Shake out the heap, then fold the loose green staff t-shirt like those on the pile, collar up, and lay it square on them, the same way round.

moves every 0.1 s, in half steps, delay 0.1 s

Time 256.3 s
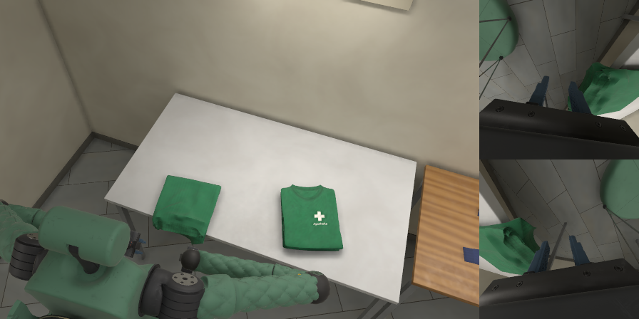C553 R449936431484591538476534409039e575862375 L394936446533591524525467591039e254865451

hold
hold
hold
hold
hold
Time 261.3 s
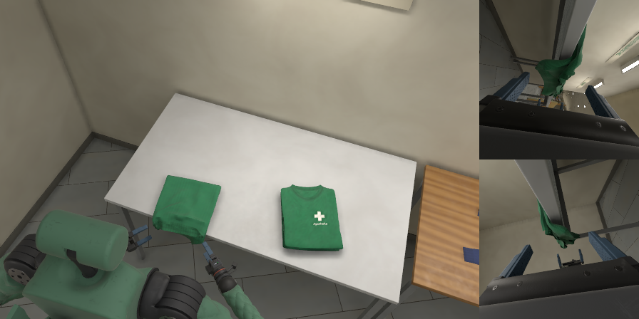C553 R466946454447499585500600501110e550893308 L398949475585495553498400494110e257903379

R488498510504500499500e499506519 L513516496520500497500e519514524
R488498510504500499500e499506519 L514512498520500497500e518512528
R488496510504500499500e500506521 L516508498517502495500e517510531
R488496510504500499500e500506521 L516506500517502495500e518510535
R489496511504500499500e500508523 L516502500517500495500e519510530
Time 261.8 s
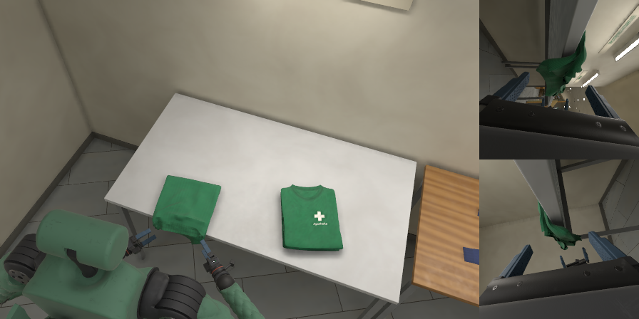C553 R463946457448496585501600505110e550895312 L402953475585483550494403476110e262906386

R488496516504498499500e499508525 L519498503513500496500e520510526
R484496517e497510528 L524498506508500498500e517508531
R483496521e498510530 L528494513e515504539
R484496525e499508535 L532496518e517504545
R482496526e502506539 L535494521e520504549
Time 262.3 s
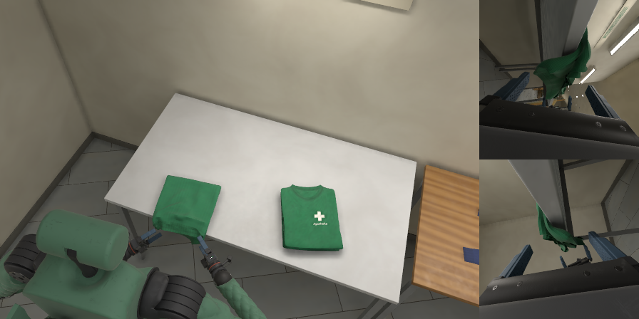C553 R459946462447495585501600507110e550897319 L409953478584478549492405470110e267908395

R482496526e497510534 L537492523e520504550
R482496524e489514526 L536490523e520502550
R485496521e487514522 L531490521e518498549
R488494518e491512519 L525488516e514496544
R491494511e494508514 L517488510499500502500e508496529
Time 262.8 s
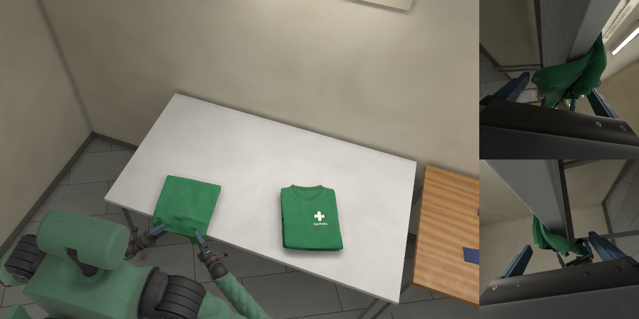C553 R456946469447495585502600507110e548900324 L418951484584478549492405470110e270908405

R495492505e498504509 L508484506497500503500e501498512
R500486500498500501500e502498501 L501474502492500502500
R503478495e505494496 L494466500488500501500
R502476493498500501500e507494496 L489466497488500501500
R502480493e507494496 L486470495488500503500
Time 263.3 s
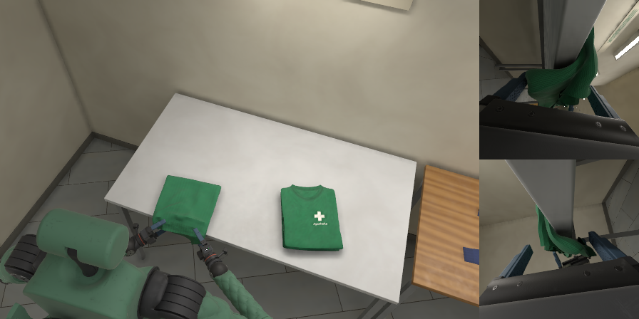C553 R455942469447496585501600505110e548899324 L419945485585484551495403478110e267905406

R504482493498500501500e505494495 L482472495488500503500
R504482493e505492495 L477474492490500503500
R504486493498502501500e505494496 L480480489492500502500
R502490493e504496499 L486484494
R501494496500500500500e502500501 L493492496498500501500
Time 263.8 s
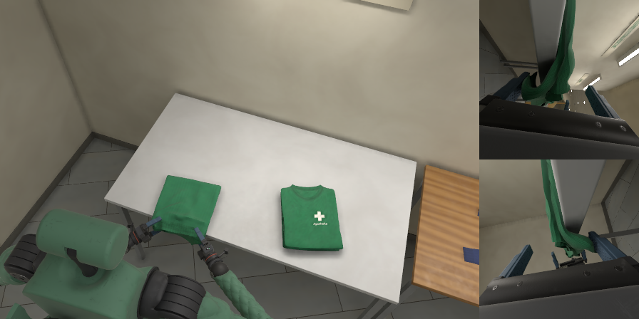C553 R457939468448498585501600503110e550898322 L414939483585490552497401486110e261902402

hold
hold
hold
hold
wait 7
L494496493
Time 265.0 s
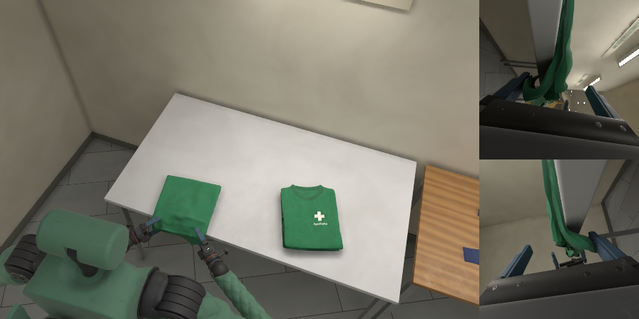C553 R457938468447497585501600504110e550898322 L414939483585490552497401486110e261902402

L489496489
L486494485
L483490482499500498500
L481488483498500499500
L479488483496500501500
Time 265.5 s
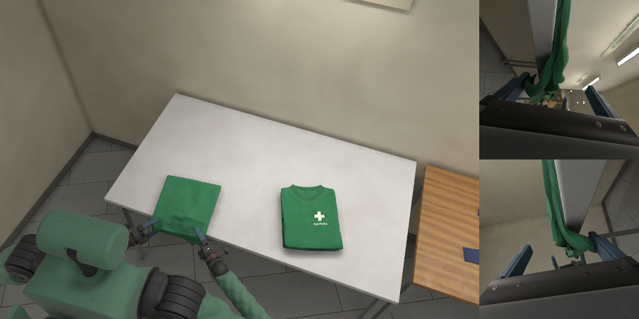C553 R457938468447497585501600504110e550898322 L410938480585490552497401487110e257899400

L481484484494500502500
L488478487492502502500
L491476490492502502500
L492474494492500500500
L496480495494500500500
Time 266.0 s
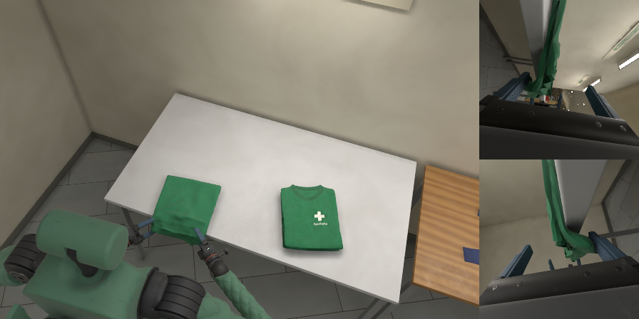C553 R457938468447497585501600504110e550898322 L406933477585495552498400493110e253896397

L499484496496500501500
hold
L499494498
hold
hold
hold
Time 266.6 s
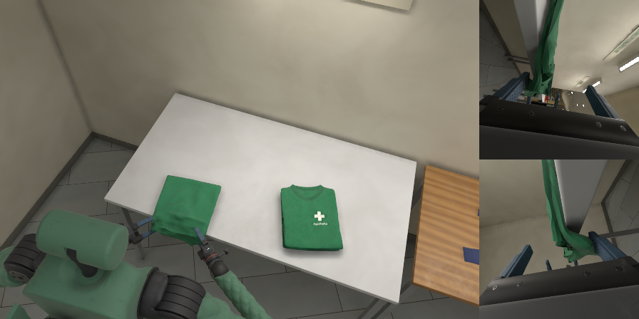C553 R457938468447497585501600504110e550898322 L406931477585497552499400496110e252896394

hold
L497498497502498493500
L493498496507498488500
L490496494510500483500
L488496493512500476500
L488498493513500473500
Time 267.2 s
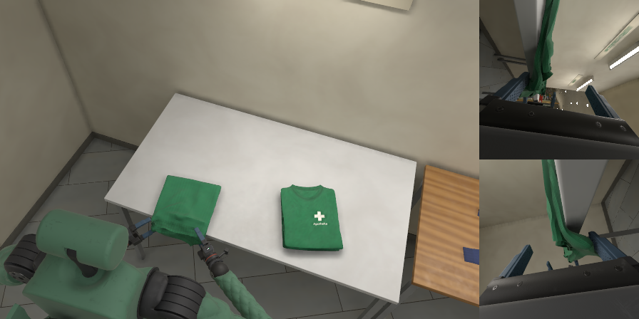C553 R457938468447497585501600504110e550898322 L404931476583482552485402490110e252894399

L490500494514500475500
L493498496514500475500
L493500496514500475500
L493500498514500475500
L495502497514500475500
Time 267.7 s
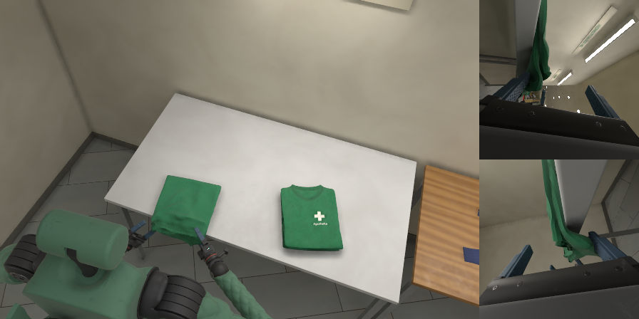C553 R457938468447497585501600504110e550898322 L402931475577459549465409478110e256897402

L496504499516500475500
L496504499516500477500
L499504504513500480500
L504504507510500483500
L510504512507500488500
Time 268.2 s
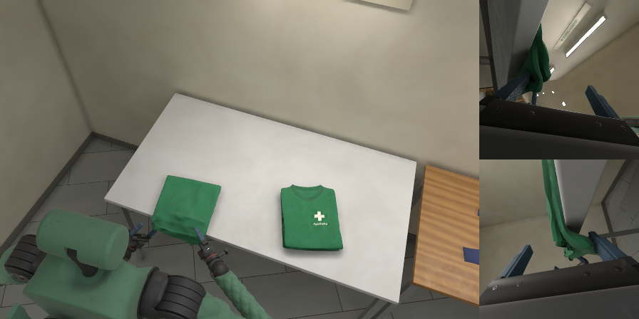C553 R457938468447497585501600504110e550898322 L401933476566437541447422467110e266905405

L511504516504500493500
L510502514
L507500509
L503498503
hold
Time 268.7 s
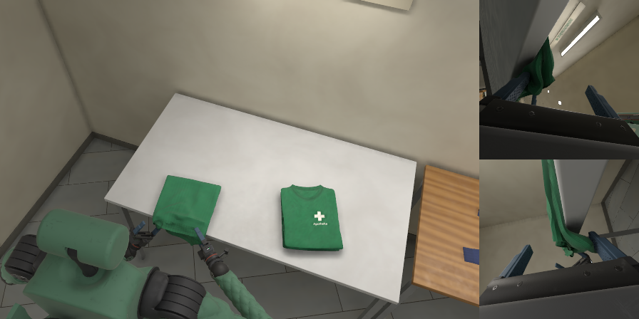C553 R457938468447497585501600504110e550898321 L404934479563433540443425465110e272908407

hold
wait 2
L493496491502502499500
L487496483
L479496475502504499500
L473496468500508500500
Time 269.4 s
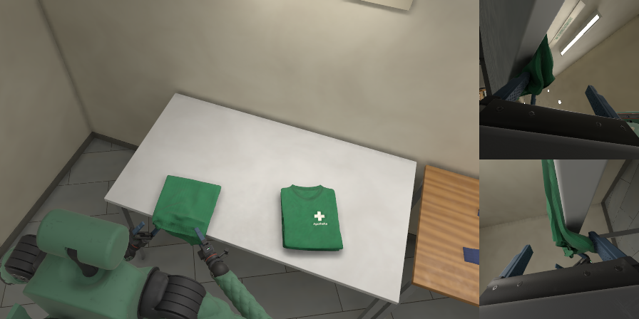C553 R457938468447497585501600504110e550898322 L402934477563433539443426465110e270907406

L470498465502510499500
L470500467501510498500
L469506471501510498500
L470512475501510498500
L469516486501512498500
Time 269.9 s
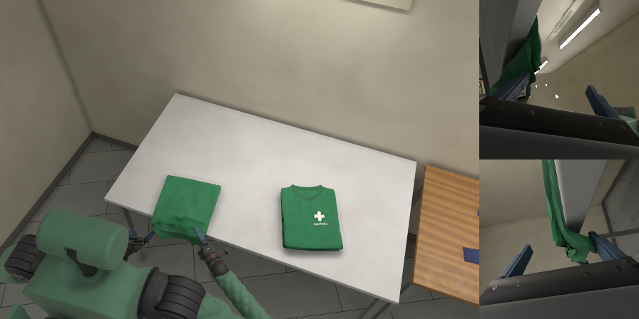C553 R457938468447497585501600504110e550898322 L394935469566432532439427470110e263902406

L470518496503514495500
L469522502503514495500
L470526504503514495500e506492538
L470528504503514495500e509488549
L472526506501514496500e513494540
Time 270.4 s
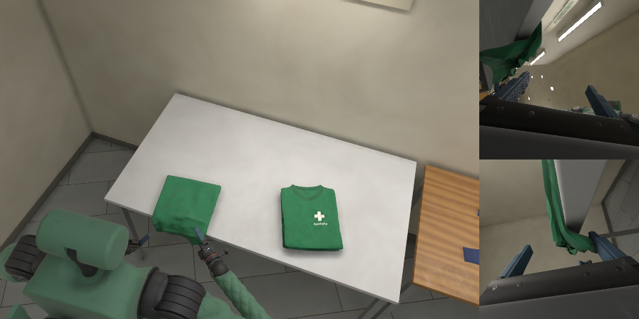C553 R457938468447497585501600504110e550898322 L387941468567429523433429476110e263901411

L479524506501512496500e515502523
L484522511501510496500
L488520516501510496500
L492518523501510496500
L494520531501510496500
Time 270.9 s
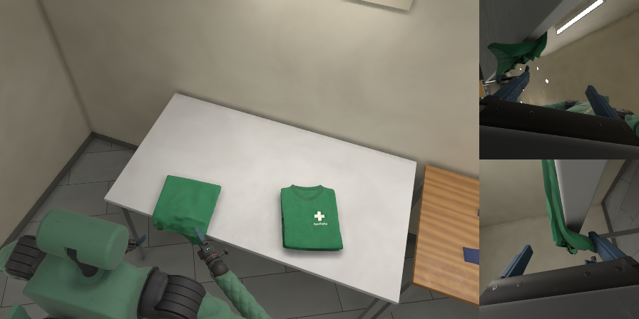C553 R457938468447497585501600504110e550898321 L381948472566426515428432484110e267901418

L497520534501510498500
L502518539501510498500
L505516540501510496500
L505512534501508496500
L504506522501506498500
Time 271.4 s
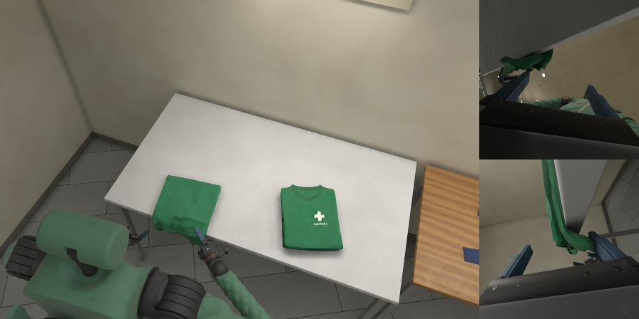C553 R457938468447497585501600504110e550898321 L381954483564424508424435491110e278905426

L503502512
hold
hold
L498496499
hold
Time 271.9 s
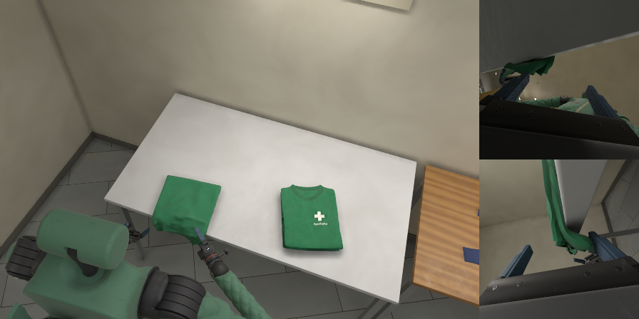C553 R457938468447497585501600504110e550898321 L381955485564423506424436492110e280905427

hold
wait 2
L507496502
L514494506
L521492509e517496522
L524488510e516490535
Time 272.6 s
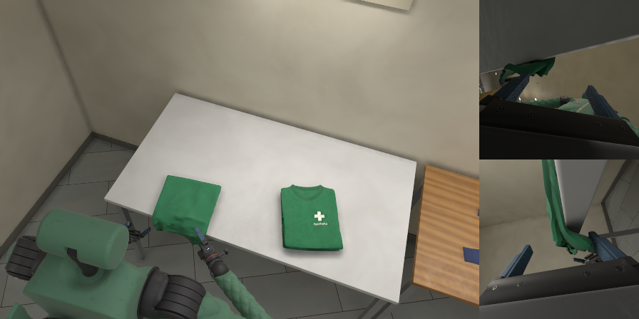C553 R457938468447497585501600504110e550898321 L383955486564423506424436492110e282905429

L526486511498500501500e514492527
L527486507
L526484503
L525482501
L525480499
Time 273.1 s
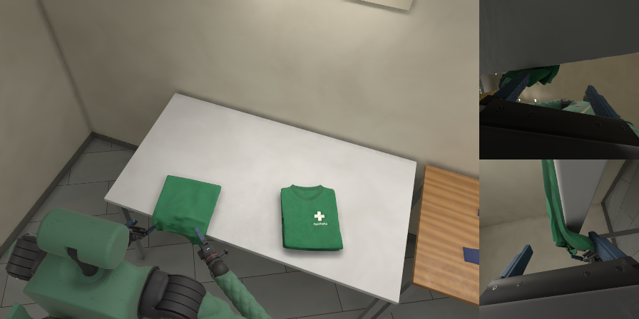C553 R457938468447497585501600504110e550898321 L391952489564423507424436492110e284904433

L525478499
L524478497
L525478493e505492519
L523478492e504486530
L523478492e504488522
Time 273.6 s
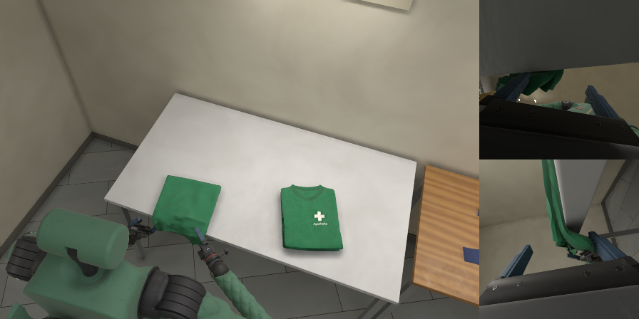C553 R457938468447497585501600504110e550898321 L398946488564423507424436492110e284902437

L516484489
L510488491
L505492495
hold
hold
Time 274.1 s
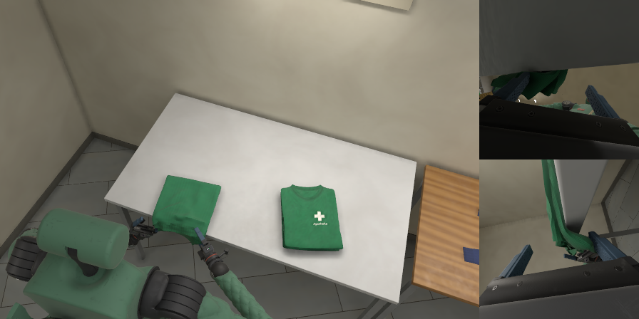C553 R457938468447497585501600504110e550898321 L401943486564423507424436492110e284901438

hold
hold
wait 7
L488512501
L474526503
L461530502
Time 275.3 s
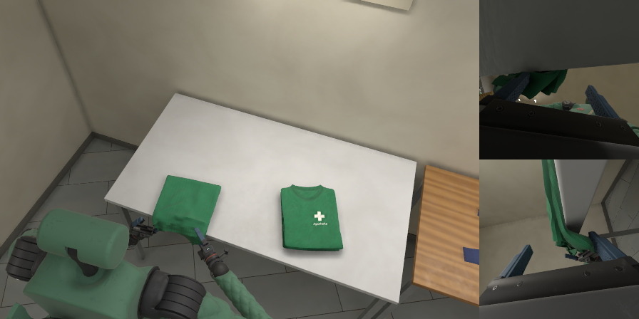C553 R457938468447497585501600504110e550898321 L398947487564423507424436492110e284902437

L454528498501500502500
L441520489502498506500
L435510481500496508500
L439506473499496511500
L450504468497494513500
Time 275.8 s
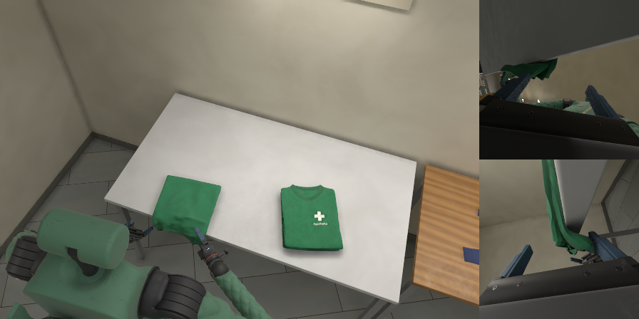C553 R457938468447497585501600504110e550898321 L385952485567427508427432491110e278900435

L471498469497492519500
L487492468495490526500
L494482472493488529500
L494476472491486529500
L494466477491486529500
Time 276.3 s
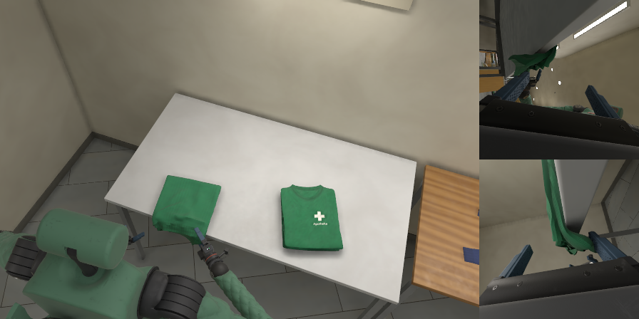C553 R457938468447497585501600504110e550898321 L379949476582446520447416489110e257887427

L494458479492488531500
L495450481494488531500
L495446483495488528500e441432489
L496452487494490522500
L500466492496494516500
